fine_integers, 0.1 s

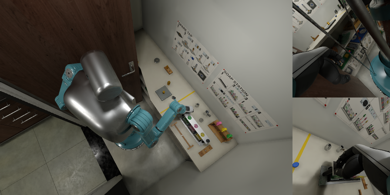R 351 -412 988, 2 -2 -100, 64 -77 3, 17, tips 15 29 124, 24 60 126, 7 61 125. L 143 175 805, 3 -3 -100, -76 65 -4, 45, tips 15 -17 124, 24 -76 125, 7 -77 125. Base. Camera -73 -369 2169, 26 22 -94, 60 -80 -2
35075,-41153,98815,29283,10506,217,1667,1539,2903,12404,2382,6037,12555,677,6104,12541,14314,17486,80546,-13009,28438,-546,4461,1519,-1701,12411,2354,-7640,12541,660,-7683,12510,0,0,0

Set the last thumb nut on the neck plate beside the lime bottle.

35067,-41147,98882,29283,10529,224,1750,1537,2799,12404,2386,6136,12549,671,6206,12541,13070,17652,81364,-13026,28447,-540,4530,1526,-1694,12412,2354,-7706,12467,662,-7678,12515,6,4,-1
